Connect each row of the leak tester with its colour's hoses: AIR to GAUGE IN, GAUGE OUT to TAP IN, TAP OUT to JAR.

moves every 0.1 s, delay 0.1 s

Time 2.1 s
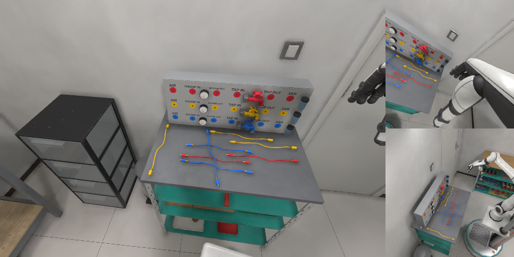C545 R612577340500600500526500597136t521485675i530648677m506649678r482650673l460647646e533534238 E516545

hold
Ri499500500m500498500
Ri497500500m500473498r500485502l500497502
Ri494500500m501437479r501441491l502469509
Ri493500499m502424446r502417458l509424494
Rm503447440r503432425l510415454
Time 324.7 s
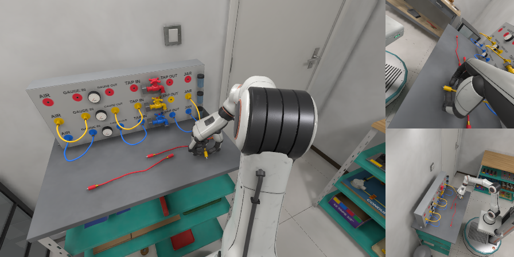C539 R511647388499600501402499479008t524545654i525588657m509562605r486557594l470555585e528542305 E477538

Rt500504500i500495500
Ri500495500
Rt500502500i500495500
Rt500503500i501495500
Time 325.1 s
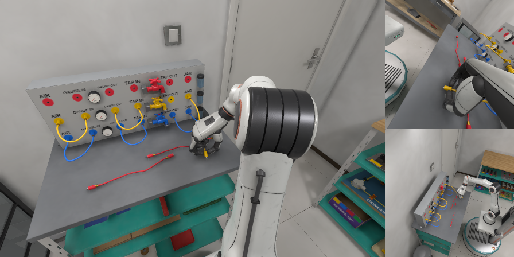C539 R511647388499600501402499479001t524549655i525583657m509561605r486557594l470555585e528542305 E477538

Rt500499500i500498500
Rt501503498i501496497m500500499r500501499l500500499
Rt501508496i501492495m500500496r500500496l501501497
Rt502513494i503488493m500500495r500500496l501501496
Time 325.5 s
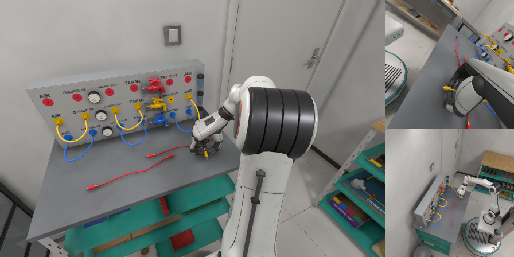C539 R511647388499600501402499480000t524550654i526580656m509561603r486557592l470555583e528542305 E477538

Ri502489495m500500495r500500496l501501496
Rt502512495i502488495m500500496r500500496l501501496
Rm500500496r500500496
Rm500500496r500501496l500501497
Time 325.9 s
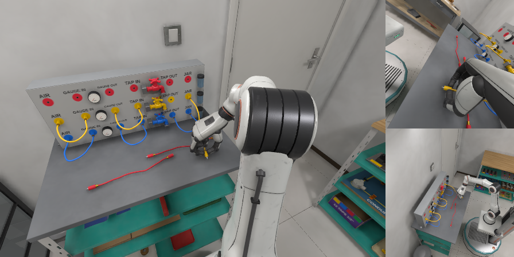C539 R511647388499600501402499480000t525551654i526579656m509562597r486557587l470557578e528542305 E477538

R500498499m500500496r500501496l500501497
R497488498498504501500m500500496r500501496l500501497
R494473497496508503500m500501496r499501496l500501497
R489460494493513504500
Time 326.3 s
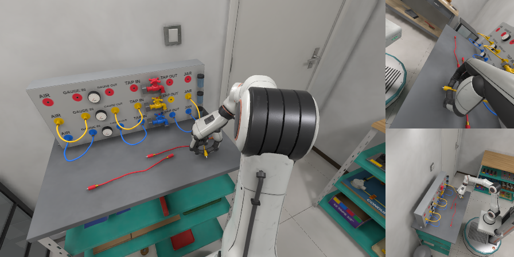C539 R510641387497600498401497485000t525551654i526579656m509562592r486558582l470558574e528541303 E477538

R484453492490518506500m500502498r499502498l500501498
R479451491488520507500
R476452491488521508500
R473458493489522508500m500500499r500502499
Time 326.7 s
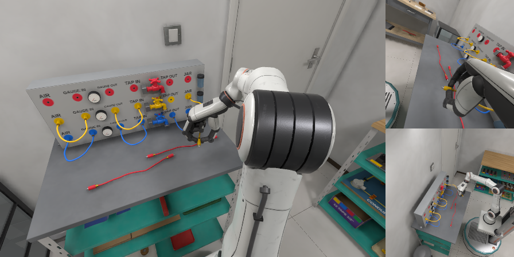C539 R500621383485598485402488515000t525551654i526579656m509564590r485560580l469559572e526538294 E477538

R472464494489523507500
R471475498490524506500
R470484502492524505500
R471493506495525504500
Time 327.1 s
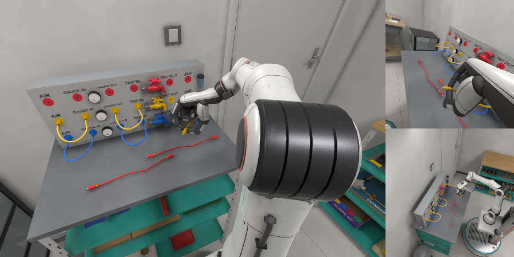C539 R487609382470593477415485551000t525551654i526579656m509564589r486561579l469559572e524536283 E477538

R474499510497526502500
R477502514497527501500
R480502517498527500500
R483501519500526500500
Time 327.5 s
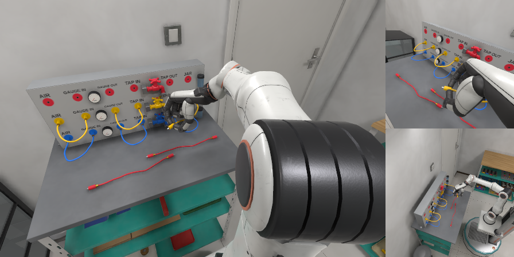C539 R476609389462591484441489580000t525551654i526579656m509564589r486561579l469559572e523535274 E477538

R486499521501526499500
R489498521500526499500
R491497520500525500500
R493497518501523501500
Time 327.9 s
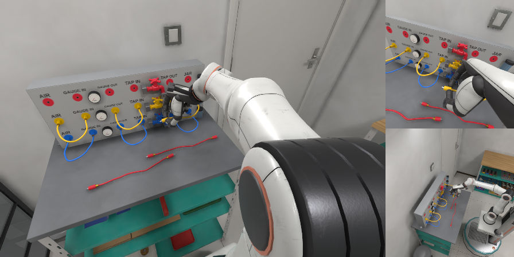C539 R470608398458591497475492596000t525551654i526579656m509564589r486561579l469559572e523535268 E477538

R494498516501521501500
R495500515500518501500
R497501514499517501500
R498502515498517502500
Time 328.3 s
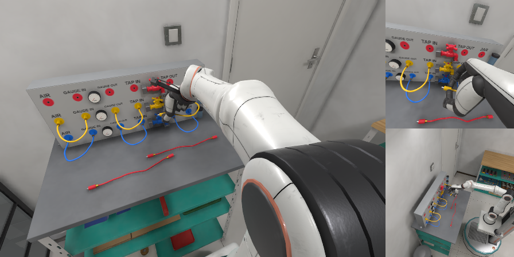C539 R468608405457590507503493600000t525551654i526579656m509564589r486561579l469559572e523535268 E477538

R498502515498517502500
R498503516498517503500
R499502518497518503500
R501501521496520504500
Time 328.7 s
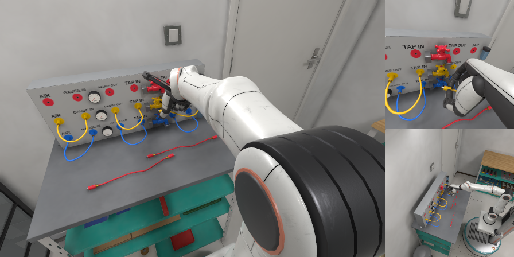C539 R467609413455588514528499596000t525551654i526579656m509564589r486561579l469559572e522535273 E477538

R503500523495522506500
R504500523493523507500
R505501521491523508500
R505504516489522510500
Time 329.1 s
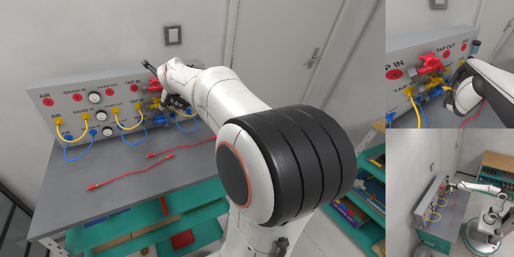C539 R468609423452585520557513581000t525551654i526579656m509564589r486561579l469559572e518536283 E477538

R505506511488520511500
R505508506487518512500
R506509503486516514500
R507510502487515516500
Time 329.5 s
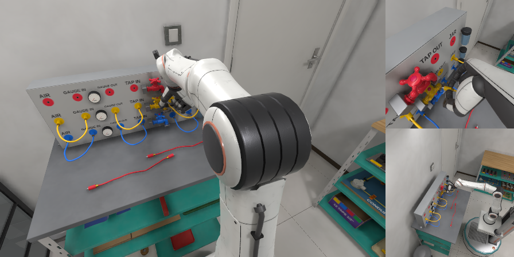C539 R469613426442579519572540556000t525551654i526579656m509564589r486561579l469559572e516538293 E477538

R508510503488514518500
R508507506489512518500
R508504509490511518500
R508500511492509516500
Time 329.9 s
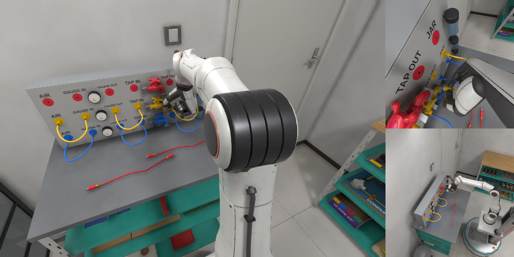C539 R471615429426565520567566533000t525551654i526579656m509564589r486561579l469559572e517540300 E477538

R507499513494507513500
R505497513496505510500
R503498509498504507500
R503498505499502504500t501513494i502487493
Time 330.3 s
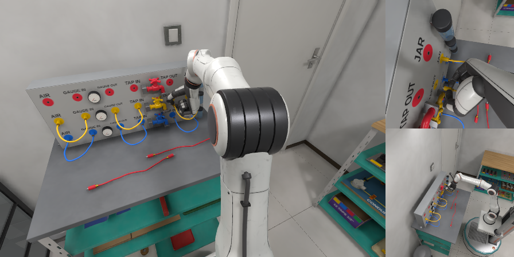C539 R473615435419554523558578522000t525551654i526579656m509564589r486561579l469559572e518542305 E477538

hold
R501499500
hold
hold
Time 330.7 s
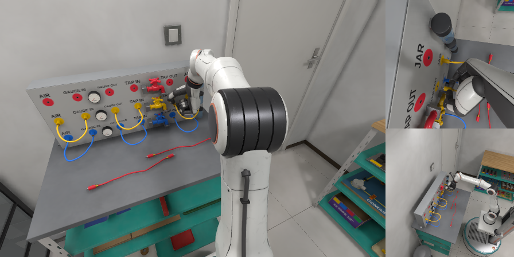C539 R473614435418553523557579522000t524551654i526579656m509564589r486561579l469559572e519542306 E477538

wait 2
R498498503497502500500t503516493i503484492m500500501
R495498507494504499500t504524488i505477486l500500501
R495499508495502499500t504526486i505476484
R497499505t504527486i505475484
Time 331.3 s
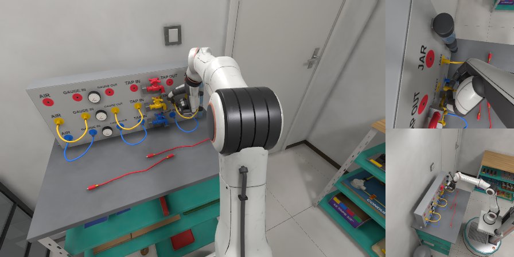C539 R472614437420555523559579515000t524552654i526579656m509564590r486561579l469559572e517544311 E477538

R498498503500500500500m500500499l501500500
R498498503
R499499503500501500500
R499499502499501500500
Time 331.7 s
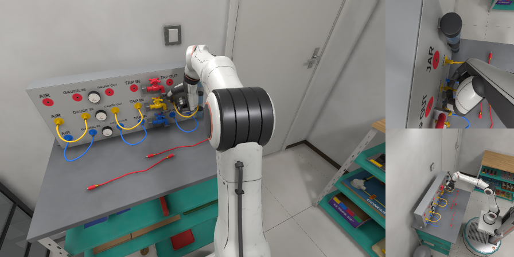C539 R471614439420555522559580514000t523552654i527579657m509564589r486561579l469559573e517545313 E477538

R498498501498501499500
R497497501498502499500
R497497502
R497497501499501500500
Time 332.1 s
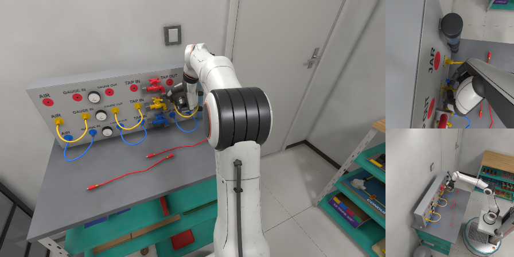C539 R471614440421557523560579510000t522553655i527579657m509564589r486561579l469559573e516546314 E477538

R497497501499501500500t507526484i505474483
hold
hold
R498498501500500499500
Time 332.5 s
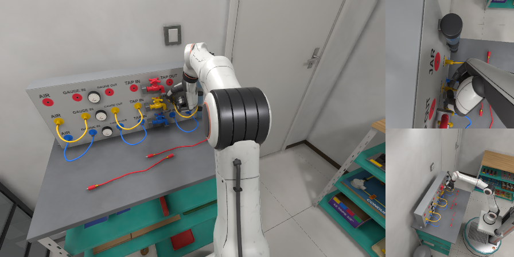C539 R471614440421556523559580509000t521553655i526579656m509564589r486561579l469559573e516546314 E477538

R497497501499501499500
R496496502
R495496504499502499500
R495496506498502498500
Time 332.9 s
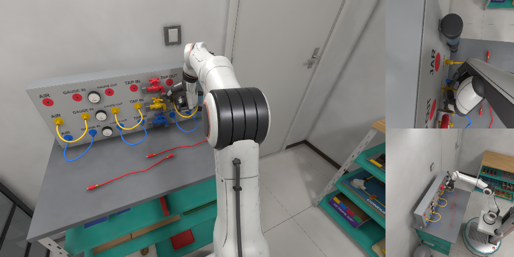C539 R471614440421557524560580507000t520553655i526579656m509564589r486561579l469559573e516547315 E477538

R493496507498502498500
R492496507498502498500
R492497507
R493497507502498500500
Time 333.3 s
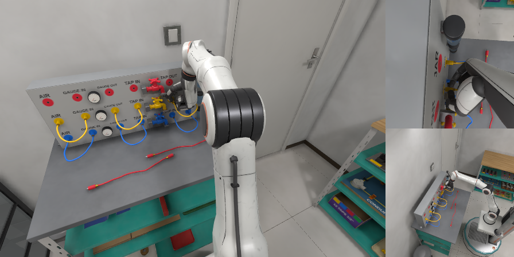C539 R471614442422558524561579504000t517554654i526579656m509564589r486561579l469559573e515548318 E477538

R494498507505497500500
hold
hold
hold
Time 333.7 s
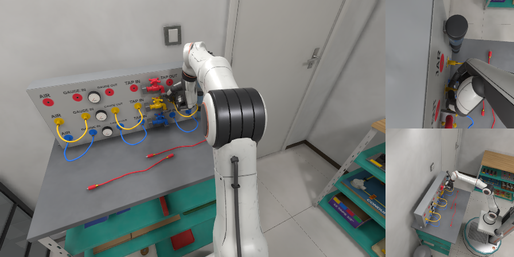C539 R470614442421556524560580508000t518553654i526579656m509564589r486561579l469559573e516548317 E477538

R497499500503496500500t510526485
R499500497505494500500t510521488i505478487m500500503r500499502l501499501
R499500497t507509495i502492495m500499508r500500505l501497504
Rt505498500i500503500m500498513r500496511l502496508
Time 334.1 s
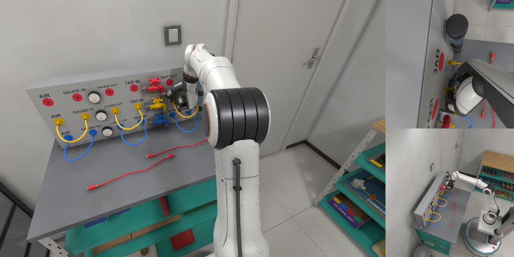C539 R471614441420555523559580514000t520552655i526579656m509563592r486560582l469558574e517546314 E477538

Rt504496500i499506501m500499507r500498507l501498509
Rt505495500i499506501m500500503r500499504
Ri499505501m500500503r500500503l500500504
Rt505495500i499503500m500499505r500499504
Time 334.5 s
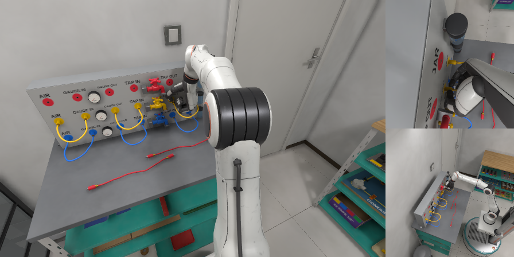C539 R471614441419555522558580515001t522551654i525586657m509562601r486558590l470556583e517546314 E477538

Rt505495501m500500503r500500503
R500497499t505494501m500501503r500500502
R505494498r500500501
R512489495i500499500
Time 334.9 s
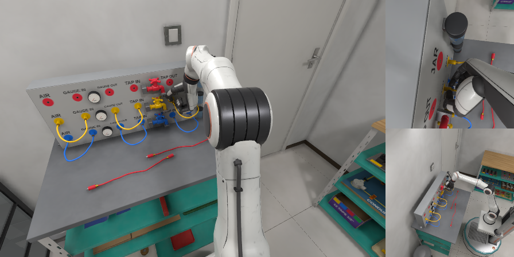C539 R471614441419555522558580515003t526549654i525587657m509562605r486558594l470555585e517546313 E477538

R522482490t502495501
R528477486t499496500i499503500
R523475482t497497500i499505500
R514476479t497499500
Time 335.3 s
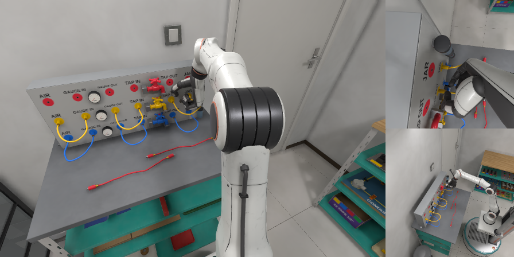C539 R481605436420555523559580515011t526543655i525589657m509562606r486557594l470555585e520543307 E477538

R510477478i499503499
R509478479
R505486486i500499500
hold
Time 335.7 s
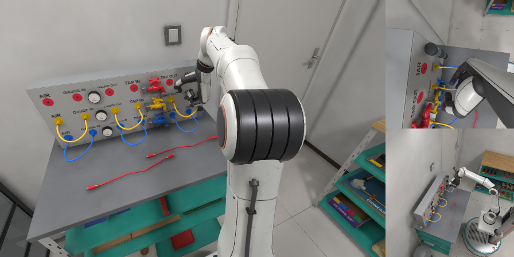C539 R484597428420555523559579514012t525543655i524592656m509562606r486557594l470555585e521540300 E477538

hold
Ri500499500
B500501500
B500507500
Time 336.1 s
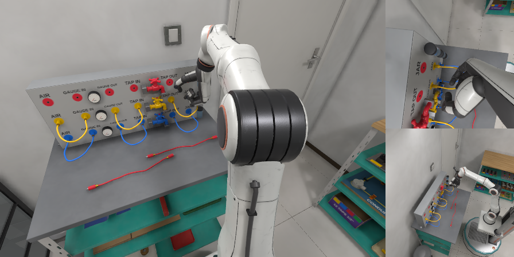C539 R484597428420555523559579514011t525543655i525590657m509562606r486557594l470555585e521540300 E477538

B500518500
B500531499
B500542499
B500551499
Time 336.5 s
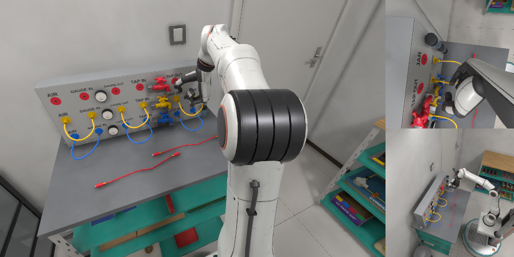C539 R484597428420555522559580514011t525543655i525590657m509562606r486557594l470555585e521540300 E477538

B500557498
B500562498
B500564498
B500564498
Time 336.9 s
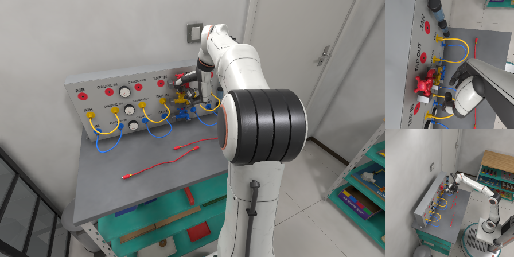C539 R484597428420555522559580514011t525543655i525590657m509562606r486557594l470555585e521540300 E477538

B500559498
B500552499
B500543499
B500534499
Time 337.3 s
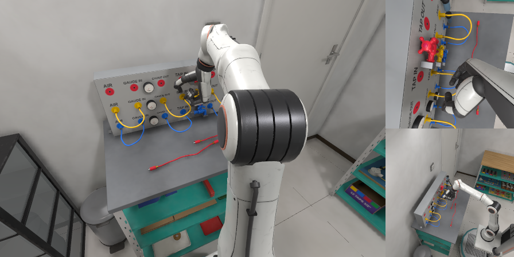C539 R484597428420556523559579514011t525543655i525590657m509562606r486557594l470555585e521540300 E477538

B500522500
B500510500
hold
hold
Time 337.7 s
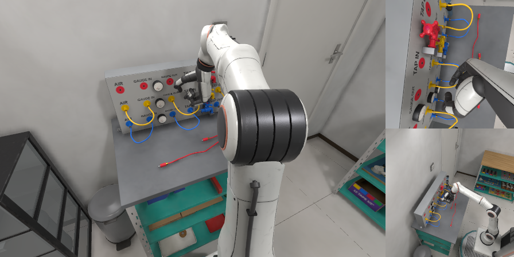C539 R484597428420556523559579514011t525543655i525590657m509562606r486557594l470555585e521540300 E477538

hold
hold
R513499496502494500500
R527501493505488499500
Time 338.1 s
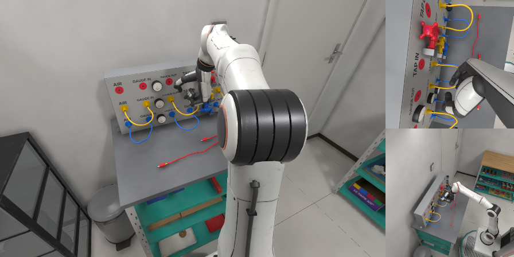C539 R486597428419555520559579517011t525543655i525590657m509562606r486557594l470555585e522540300 E477538

R537504491508482499500
R540509491510477498500
R537517494512474498500
R531525496513473498500
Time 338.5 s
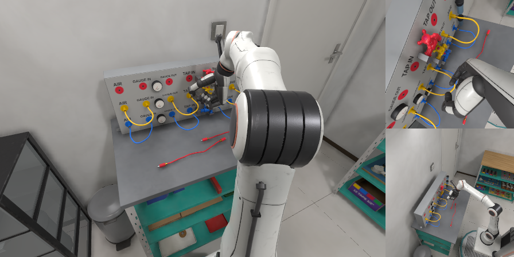C539 R502601424417556502550573547011t525543655i525590657m509562606r486557594l470555585e526540300 E477538

R522528495513473497500
R516529492514472496500
R508527489516473496500
R503527488518474495500
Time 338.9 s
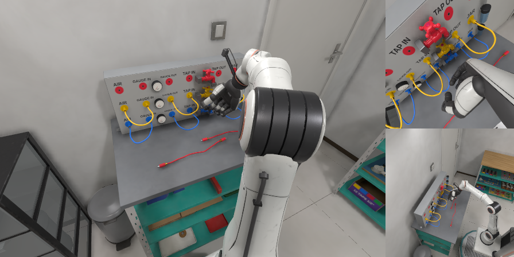C539 R510614420423561480526558577011t525543655i525590657m509562606r486557594l470555585e530541304 E477538

R500524488519475495500
R502522488520475494500
R507520488520476494500
R511518489519477494500
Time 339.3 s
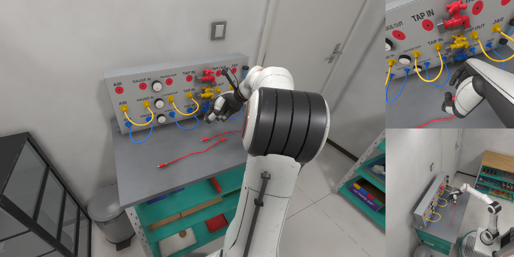C539 R512625415438574474497531595011t525543655i525590657m509562606r486557594l470555585e531541303 E477538

R513519492518478495500
R513518494517480496500
R511518496515484497500
R509516498512488498500
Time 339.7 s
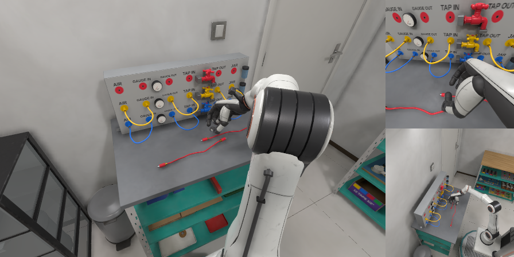C539 R518634413451584478470507595011t525543655i525590657m509562606r486557594l470555585e534542305 E477538

R506516498508493498500
R504514499505496499500
R501507499
R500502499
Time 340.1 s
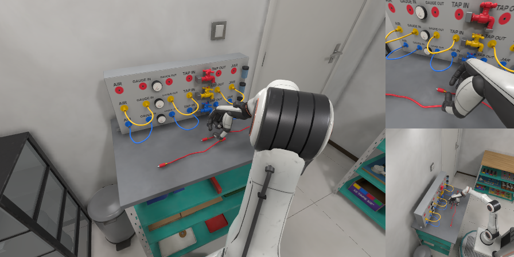C539 R520640413454587481462500593011t525543655i525590657m509562606r486557594l470555585e535543307 E477538

hold
hold
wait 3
R493503499500499500500
R486507498500498500500
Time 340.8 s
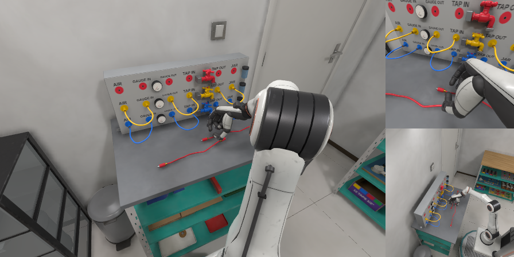C539 R519640413454587481462500593011t525543655i525590657m509562606r486557594l470555585e535543307 E477538

R483509497500497500500
R485509497501498500500
R490510498501499500500
R494511499
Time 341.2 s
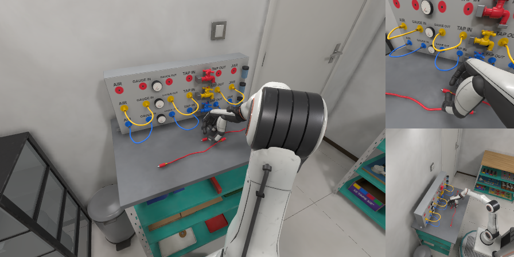C539 R513645412454587480459500591011t525543655i525590657m509562606r486557594l470555585e534544308 E477538

R498510499
R499507499
hold
R500500499
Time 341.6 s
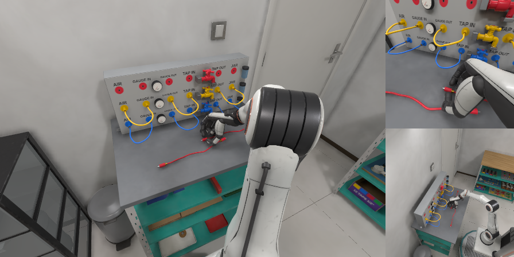C539 R512648412454587480459500591011t525543655i525590657m509562606r486557594l470555585e534544309 E477538

hold
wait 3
R500501499
R500503499
R500504499
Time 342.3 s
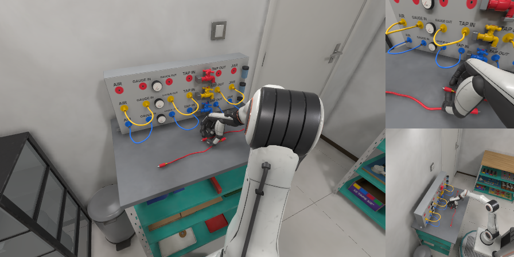C539 R512649412454587480459500591011t525543655i525590657m509562606r486557594l470555585e534544309 E477538

R500504499t500502500i501497500
Rt499504500i500495500
Ri500495500
Rt499504500i500495500
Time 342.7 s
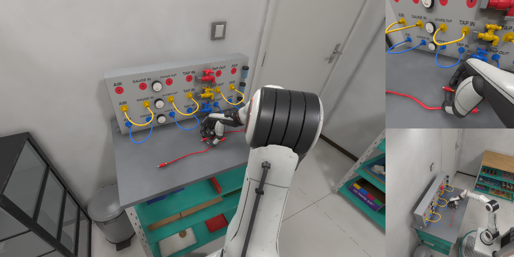C539 R512649412454587480459500591008t526545655i525586656m509562606r486557594l470555585e534544310 E477538

Ri501496500
Rt499503500i501496500
Rt498503500i500496500
Rt498504500i500496500
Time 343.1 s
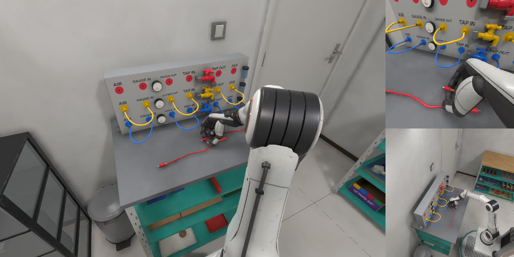C539 R512649412454587480459500591003t526547654i526581656m509562606r486557594l470555585e534544310 E477538

Rt498504500i500496500
Rt499502499i500498499m499500499
Rt499507497i501493497m500500496r500500497l501501497
Rt500512495i502489494m500499495r500500496l501501496
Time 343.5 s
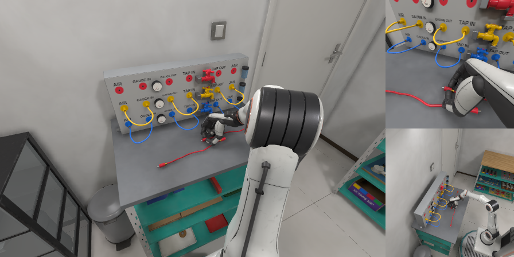C539 R512649412454587480459500591001t526549654i526579656m509562605r486557594l470555584e534544310 E477538

Rt500514495i502488494m500500495r500500496
Rm500500495r500500496l501501496
Ri502488494m500500496r500500496
R499503500m500500496r500501496l500501497
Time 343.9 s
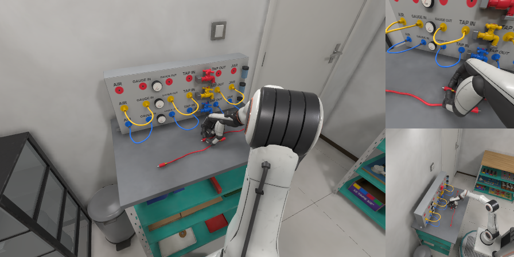C539 R512649412454587480459500591000t526550654i526578656m509562598r486557588l470557579e534544310 E477538

Rm500500496r500501496l500501497
Rt500514494m500500496r499501496l500501497
R500501499m500500496r499501496l500501497
R501489499499504501500m500501496r499501497l500501497
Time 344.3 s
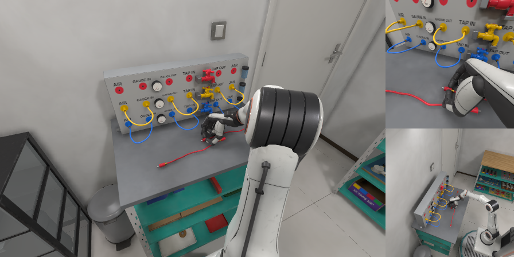C539 R512649412454587480459500591000t526550654i526578656m509562593r486558583l470558575e534544310 E477538

R503474499498509501500
R504460497498515502500m500502498r500502498
R504454495496519503500
R500450494495522503500
